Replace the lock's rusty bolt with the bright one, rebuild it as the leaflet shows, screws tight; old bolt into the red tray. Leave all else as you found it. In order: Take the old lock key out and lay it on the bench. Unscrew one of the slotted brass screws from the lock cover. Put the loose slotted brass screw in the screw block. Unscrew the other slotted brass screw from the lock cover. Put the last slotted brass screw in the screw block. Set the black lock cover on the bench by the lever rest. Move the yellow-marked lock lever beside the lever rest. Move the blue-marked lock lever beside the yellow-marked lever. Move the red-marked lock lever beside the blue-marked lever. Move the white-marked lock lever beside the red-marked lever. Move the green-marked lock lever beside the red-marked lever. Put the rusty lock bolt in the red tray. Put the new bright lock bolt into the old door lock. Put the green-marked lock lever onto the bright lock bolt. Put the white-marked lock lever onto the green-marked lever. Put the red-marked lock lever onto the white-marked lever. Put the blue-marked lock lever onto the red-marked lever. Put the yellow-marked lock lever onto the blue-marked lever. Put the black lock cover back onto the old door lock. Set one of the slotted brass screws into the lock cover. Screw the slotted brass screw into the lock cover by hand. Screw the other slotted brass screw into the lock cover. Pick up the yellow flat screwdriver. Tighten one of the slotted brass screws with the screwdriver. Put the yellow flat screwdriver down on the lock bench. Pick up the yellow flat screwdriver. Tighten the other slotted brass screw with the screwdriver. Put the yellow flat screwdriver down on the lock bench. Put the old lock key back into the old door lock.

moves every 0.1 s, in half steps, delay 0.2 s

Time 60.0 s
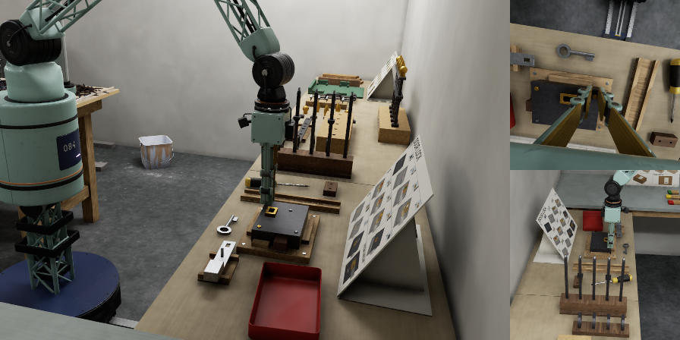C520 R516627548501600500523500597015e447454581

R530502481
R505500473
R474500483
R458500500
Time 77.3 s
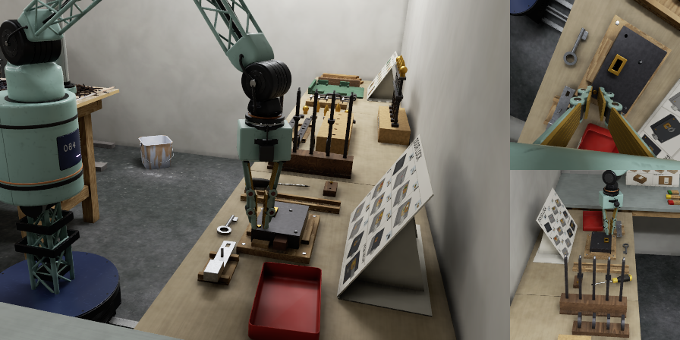C520 R510628512500600500599500511016e440462561

hold
R500502500500498500492
R500502500500498500492
R500502500500500500484
R500502500
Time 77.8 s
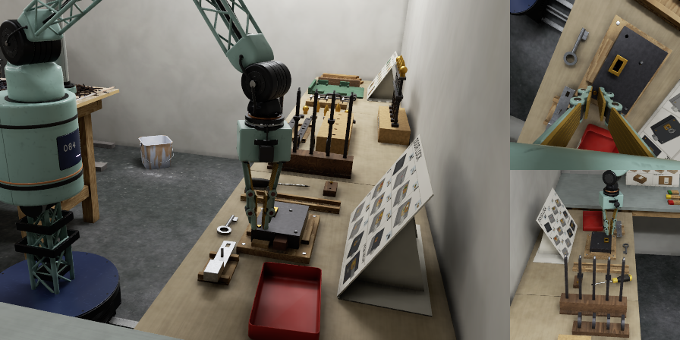C520 R510628512500600500599500512015e440462561

hold
hold
R500502500500486500500
R500502500500460500500
R500502500500440500500
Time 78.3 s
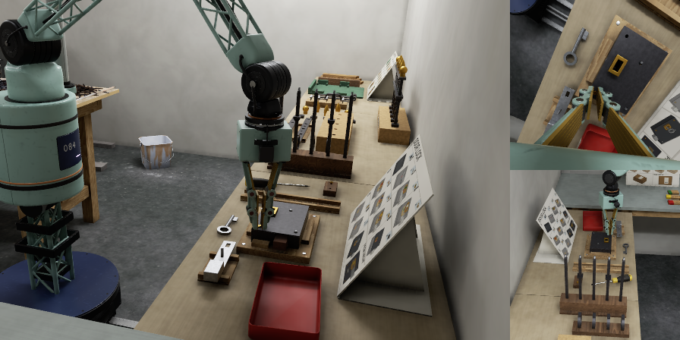C520 R510628512500600500599500513009e440462561

R500504500500434500500
R500504500500434500500
R500504500500436500500
R500504500500436500500
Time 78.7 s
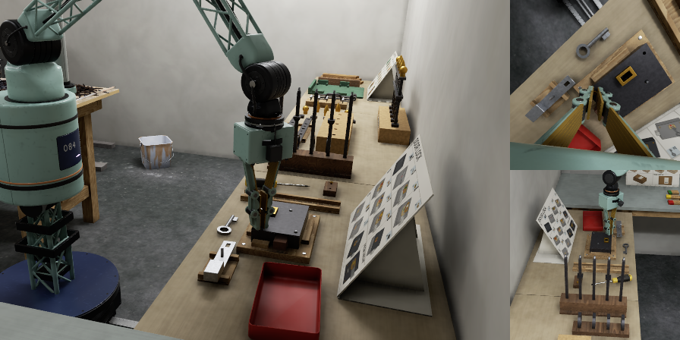C520 R510628512500600500585500553009e440462560

R500504500500434500500
R500504500498434500500
R500504500498434500500
R500504500500448500500
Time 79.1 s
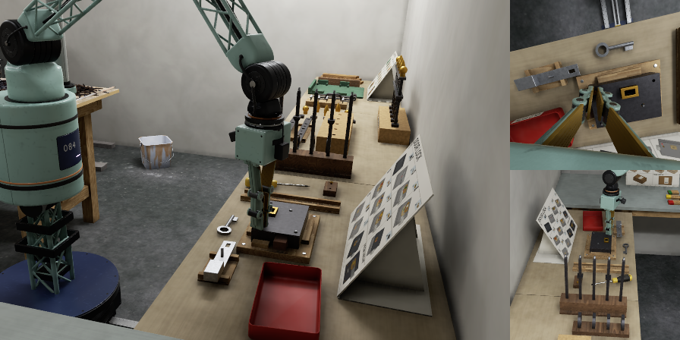C520 R510628512500600500550500587009e440462560

hold
R500504500500494500500
hold
hold
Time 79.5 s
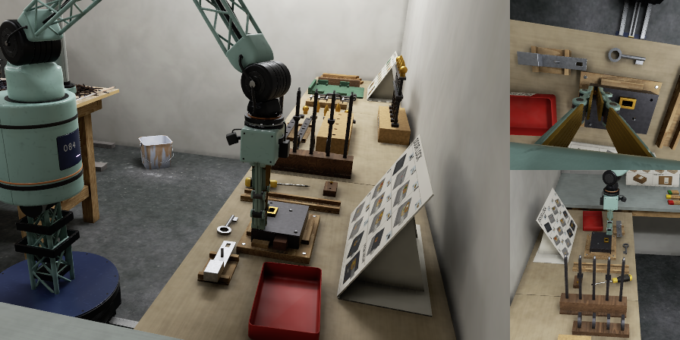C520 R510628512500600500523500597009e440462560

R500500500
hold
hold
hold
R500500500500500500510
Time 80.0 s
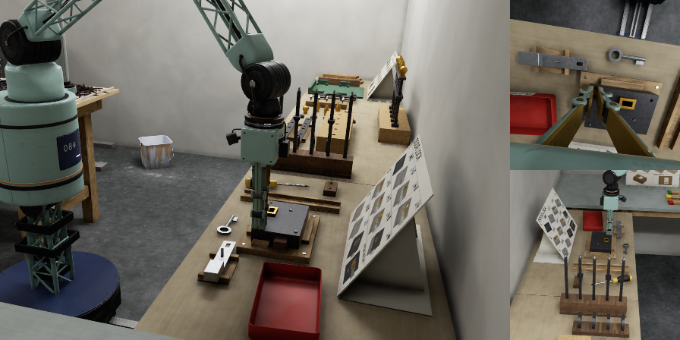C520 R510628512500600500523500597009e440462561

R500500500500500500503
R504500500
R514502497
R519502492500502500500
R511502489
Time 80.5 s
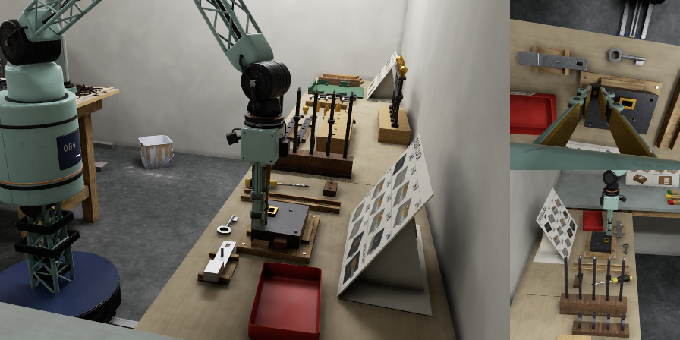C520 R511628512500600500523500597019e440462561

R493500489
R470500497
R458500506
R474502517
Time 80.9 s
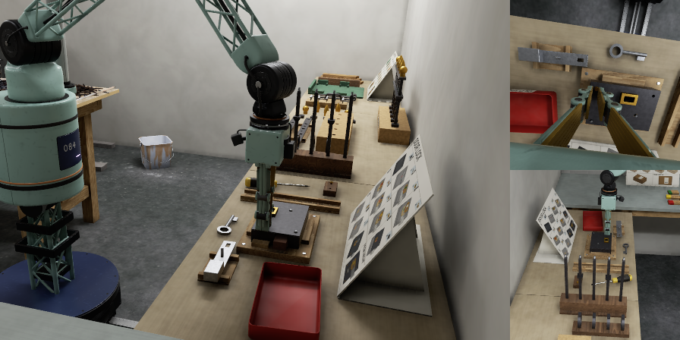C520 R513628511500600500524500597014e441464560

R502502520
R531502509
R542502494
R524504481
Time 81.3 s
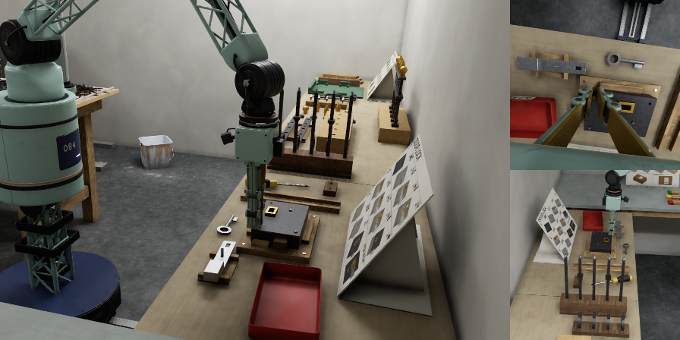C520 R508628513501600499524500597014e439460561

R496502482
R467502491
R458502506
R476502517
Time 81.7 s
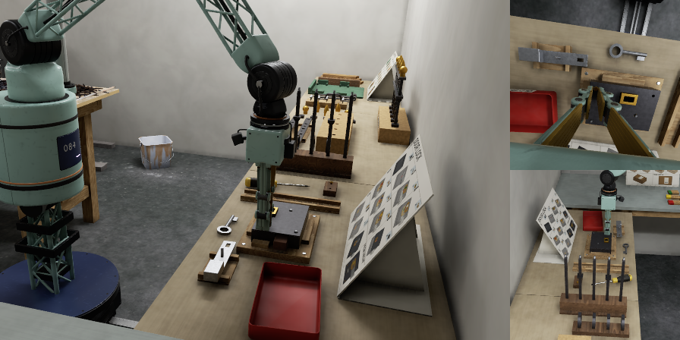C520 R513628511500600500524500597014e441464560

R504502520
R531500509
R542500494
R526502481
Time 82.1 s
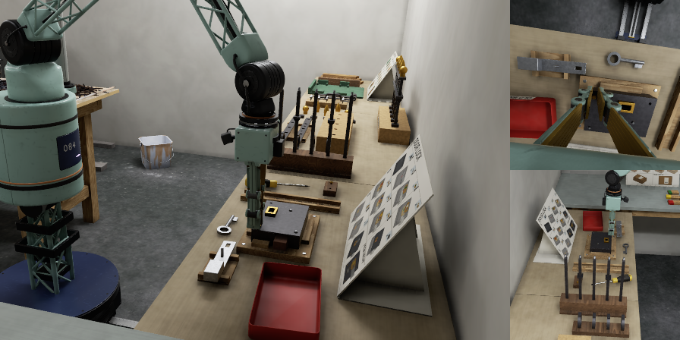C520 R508628513501600499524500597014e439460561

R498504482
R469502493
R458502506
R474500517
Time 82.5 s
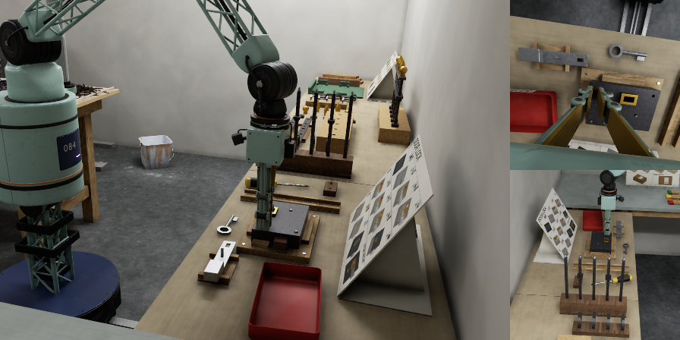C520 R513628511499600500524500597014e441464560

R502500520
R531500509
R542500494
R526500481
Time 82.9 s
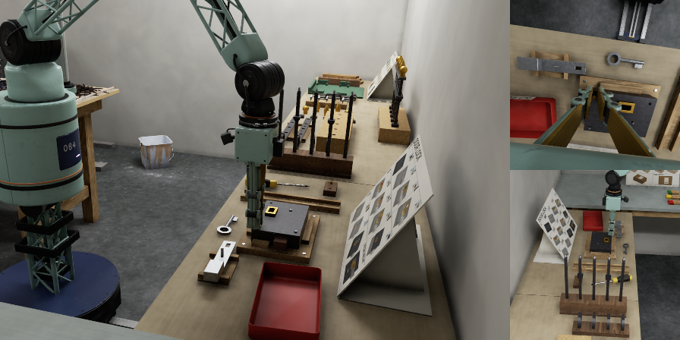C520 R508628513501600499524500597014e439460561

R498500482
R469500493
R458500506
R474500517
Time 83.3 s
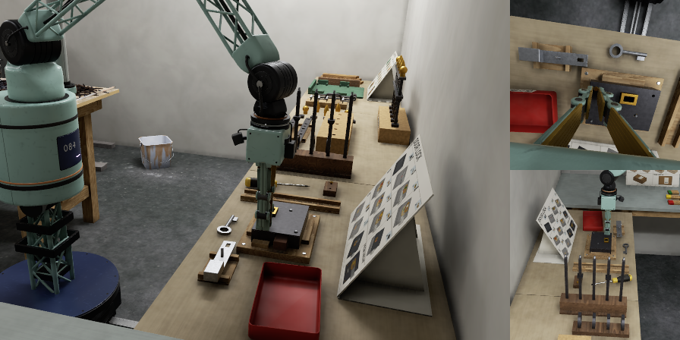C520 R513628511499600500524500597014e441464560

R502500520
R531500509
R542500494
R526500481
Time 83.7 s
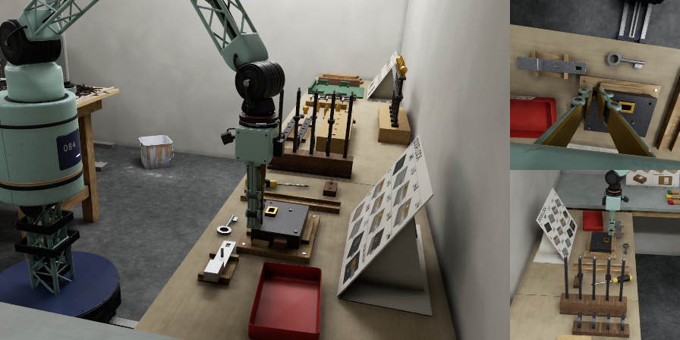C520 R508628513501600499524500597014e439460561

R496500482
R467500493
R458500506
R476498517
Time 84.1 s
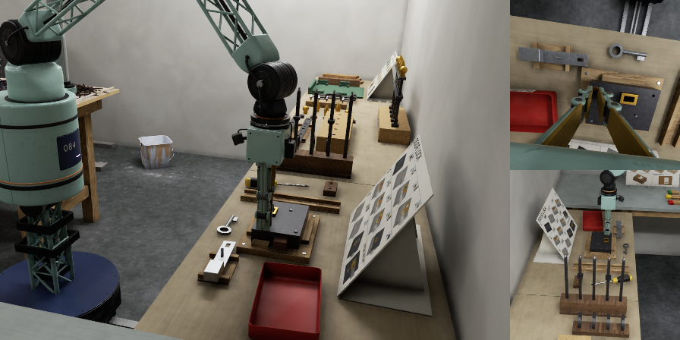C520 R513628511499600500524500597014e441464561

R504498520
R531498509
R542500496
R527502491
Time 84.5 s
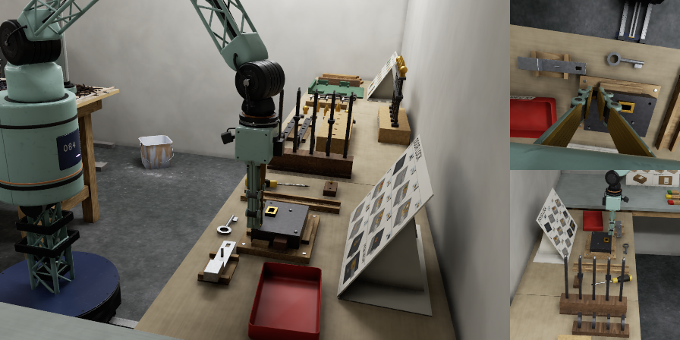C520 R508628513501600499524501597014e439460561

R509500491
R502500496
hold
hold
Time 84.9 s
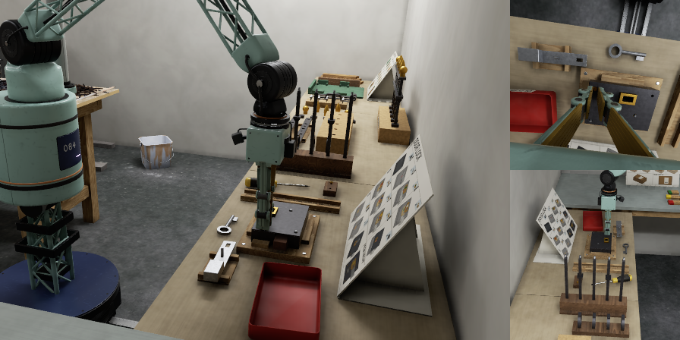C520 R513628511500600500524501597012e442464561

R497500492
R492500485502500500503
R473500493
R458500502
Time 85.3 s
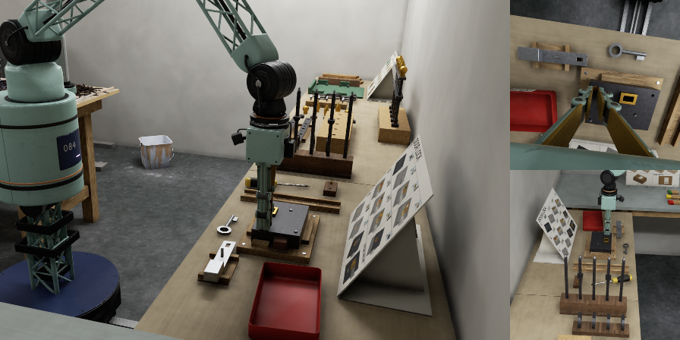C520 R513628511500600500524500597013e441463561

R470498517
R495498527
R526498517
R542500498
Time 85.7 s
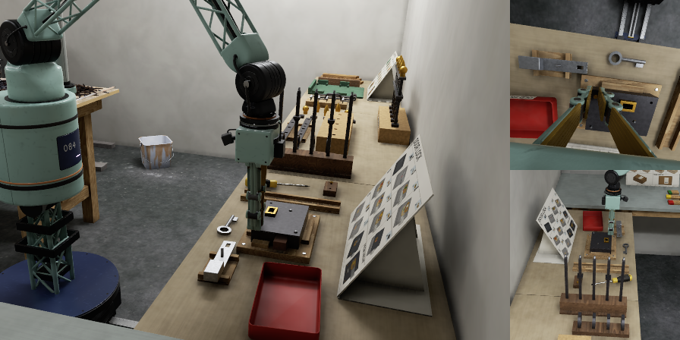C520 R508628512501600501524499597016e438460560

R530500483
R505500475
R474500483
R458502502
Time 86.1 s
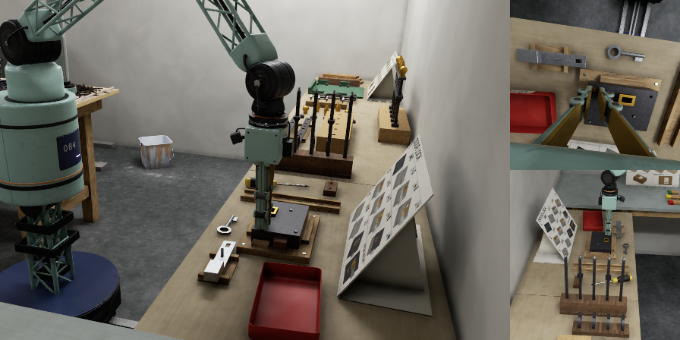C520 R513628512500600500524500597016e441463561

R470498519
R497498526
R526498517
R540500498
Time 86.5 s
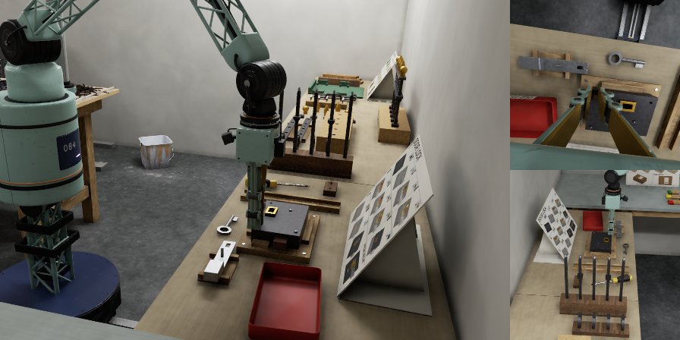C520 R508628512501600501524499597015e439460560

R530502483
R507504473
R474504483
R458500502
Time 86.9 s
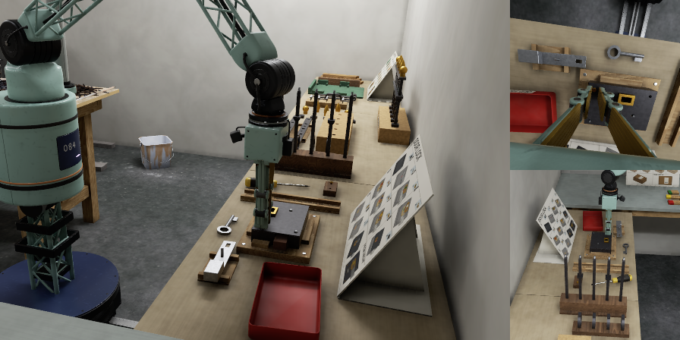C520 R513627512500600500524500597016e441463561

R468500519
R495500527
R526498517
R542498498
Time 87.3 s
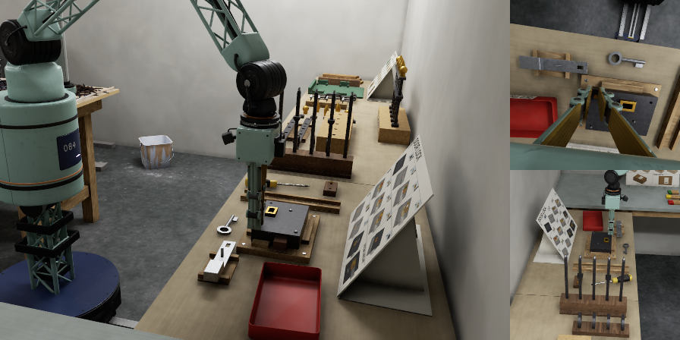C520 R507628512501600501524499597016e439460560

R532498483
R505500475
R474500483
R458500502
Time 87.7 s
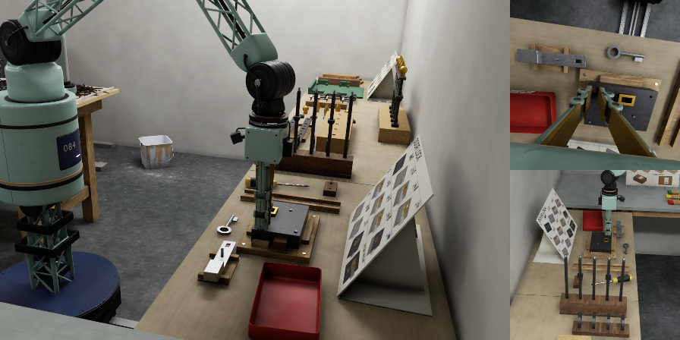C520 R513627512499600500524500597016e441463561

R470498519
R495498527
R526500517
R542502498
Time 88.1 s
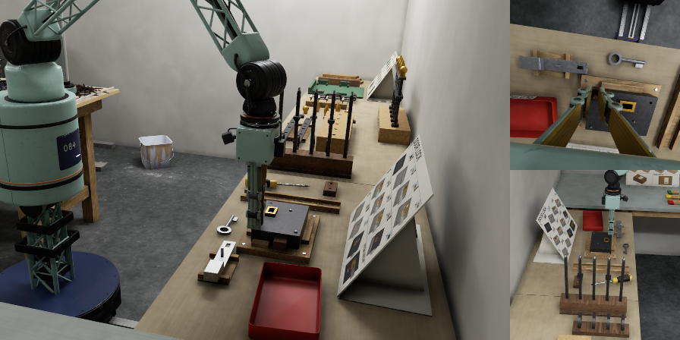C520 R507627512501600501524499597015e439460560

R532502483
R505500475
R472500483
R458502502500500498500
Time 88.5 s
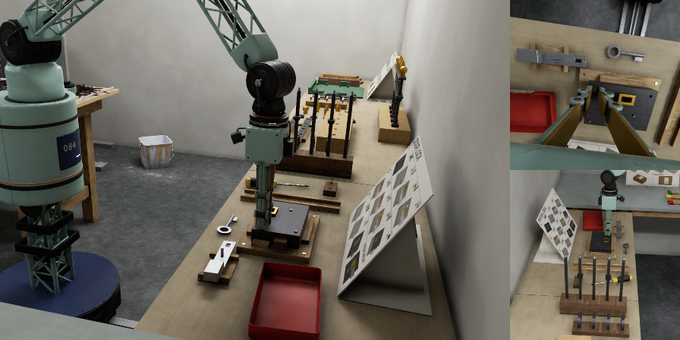C520 R513627512499600500524500597016e441463561

R470500519
R497498526
R528500517
R542500500
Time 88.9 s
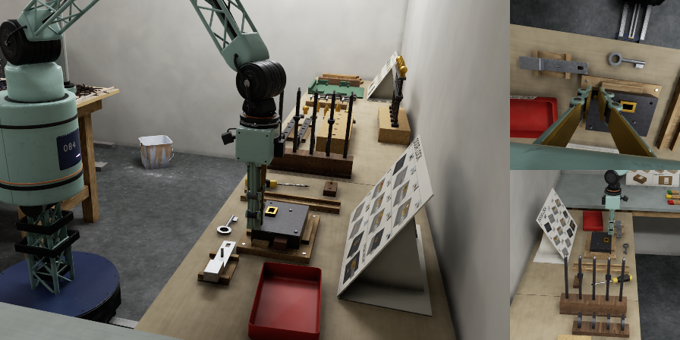C520 R507628512501600500524500597015e439460560

R531502491
R509500489
R493500493
R488502499
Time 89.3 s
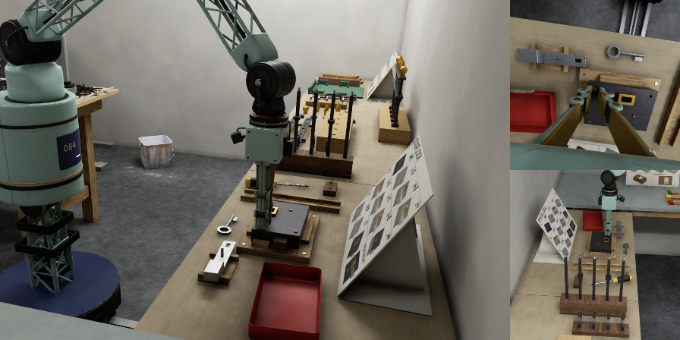C520 R513627512500600500524500597017e441463561

R490500501
hold
hold
hold
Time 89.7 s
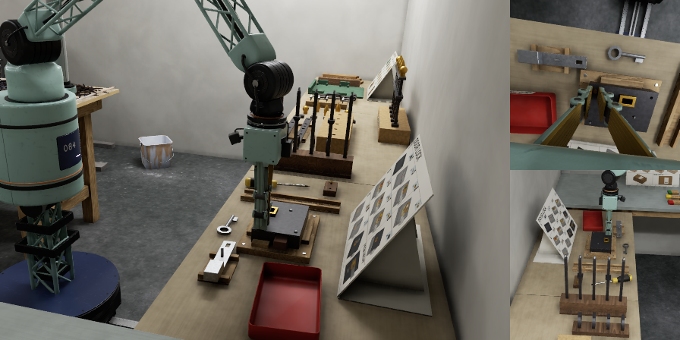C520 R512628512500600500524500597015e441462561

R500500500500500500485
hold
hold
hold
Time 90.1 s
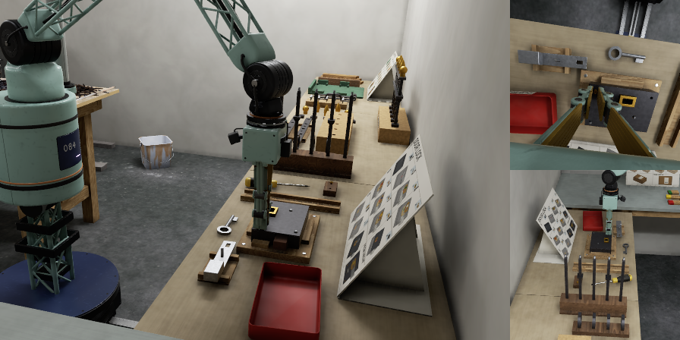C520 R512627512500600500524500597010e440462561

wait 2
R500500500500498500500
R500498502500486500500
R500496502500474500500
R500496502500468500500
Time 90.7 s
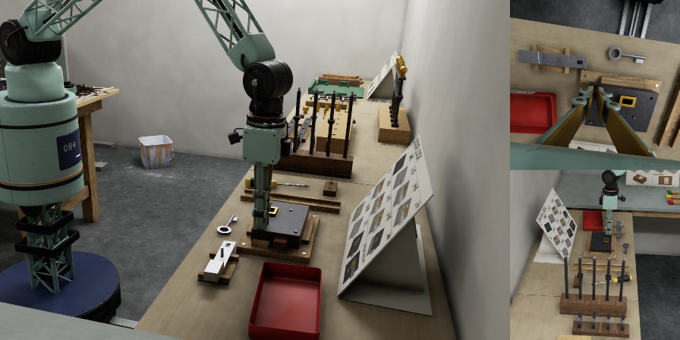C520 R512627512500600500522500598010e440462561

R500498502500468500500
R500500502500468500500
R500500500500468500500
R500500500500468500500
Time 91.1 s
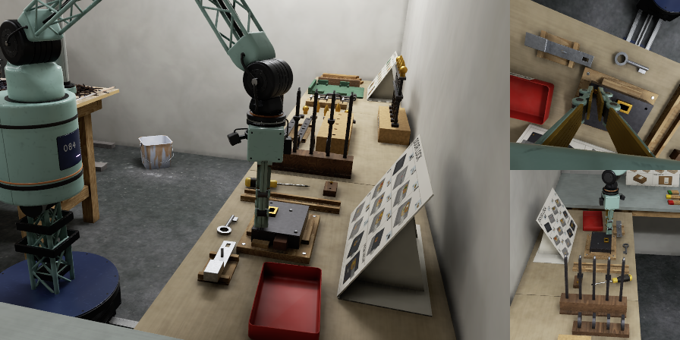C520 R512627512500600500498500600010e440462561

R500500502500470500500
R500500502500482500500
hold
hold
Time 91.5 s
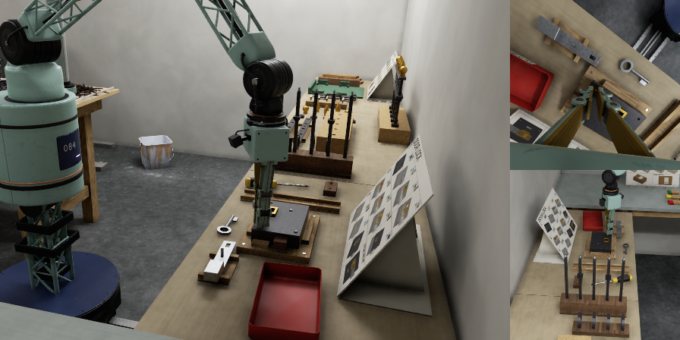C520 R512627512500600500476500597010e440462561

R500484500
R505466506
R519454530500504500500
R538462558500510502500
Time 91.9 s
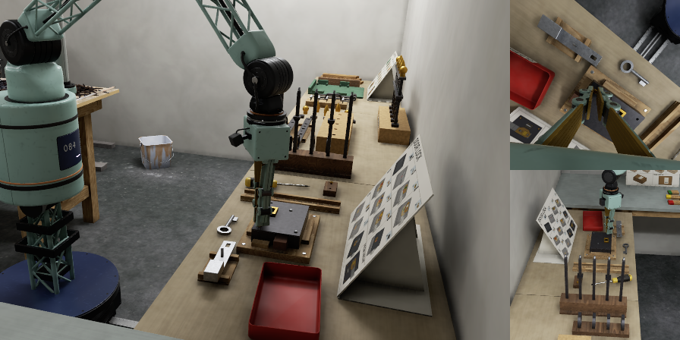C520 R512625513500600500475500597010e440461561

R553478579500512502500
R562492588500514502500
R564500594500514500500
R564502594500514500500
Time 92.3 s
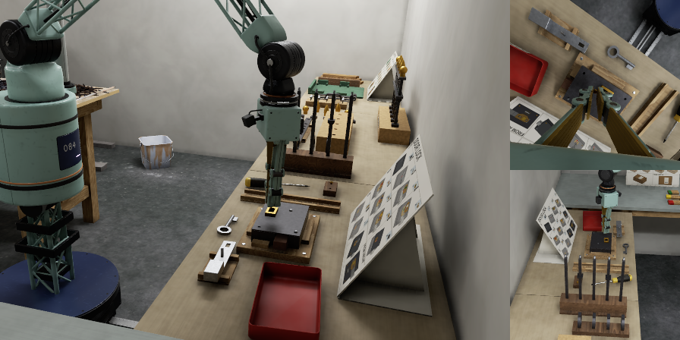C520 R520618526500600500482500598010e442456570

R562500594502514498500
R562500594502516498500
R562500592502516498500
R562502592502514498500
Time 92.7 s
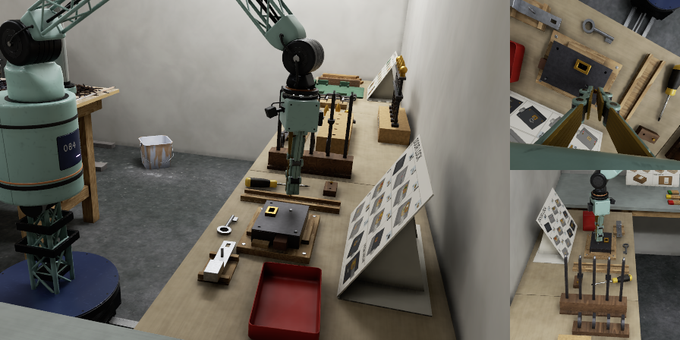C520 R534618546499600499494501600010e450458582

R562502592502514498500
R562500594502514498500
R562500594502514498500
R562502592502514498500
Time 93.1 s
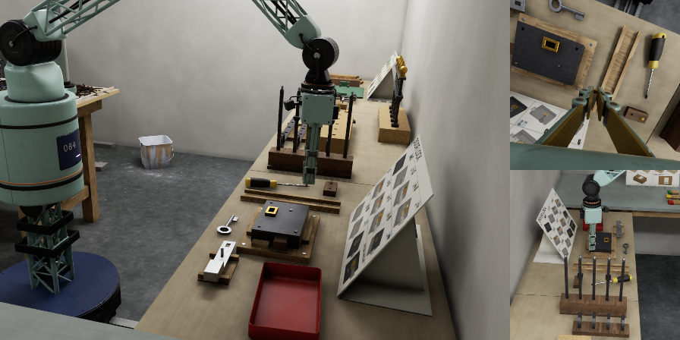C520 R548618566499600499505501600010e458462595

R562500592502516498500
R562502590502514498500
R555518583502512496500
R546536570502512496500
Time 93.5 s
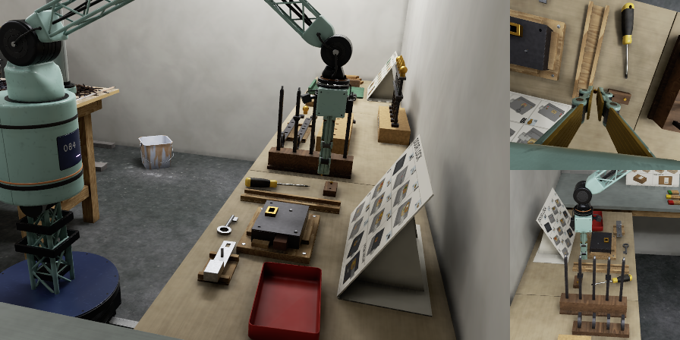C520 R561618586499600499517501599010e465468607

R531550543
R514556519
R502546504
R500528498
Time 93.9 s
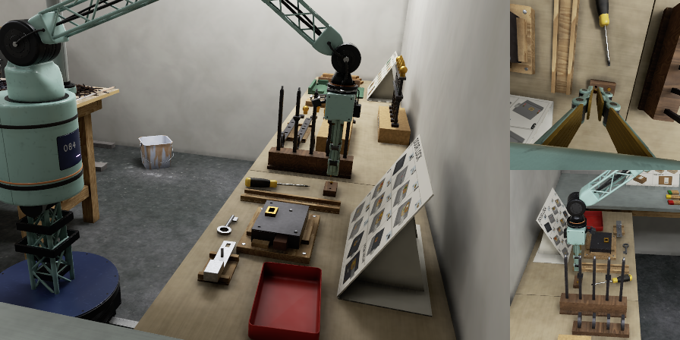C520 R570626599499600499523501597010e471477616

R500514498
R500508498
R500504500500502500500
hold
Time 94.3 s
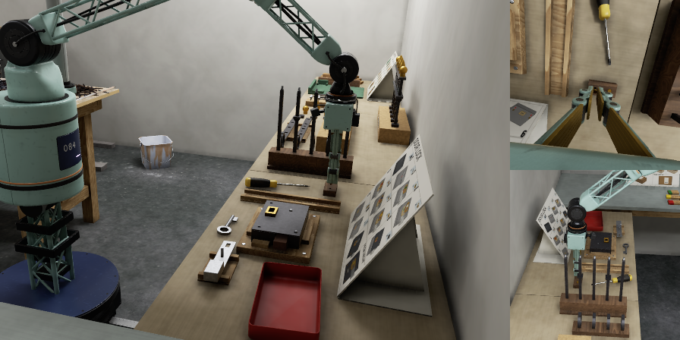C520 R570632599501600500523500597010e473481616

hold
hold
R498502500
R498506498
R500508498
